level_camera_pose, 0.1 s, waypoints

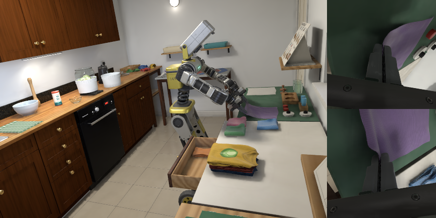R 508 659 1700, 67 74 -9, 69 -66 -28, 2. L 587 658 1901, 49 72 -49, 69 -67 -28, 2. Base. Camera 1501, -4 31 95, 99 14 0
R627665675567574491569434472002 L647665725549572451569433472002 B500500500

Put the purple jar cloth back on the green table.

R626667675568573491569433472000 L646667726550570450568432473000
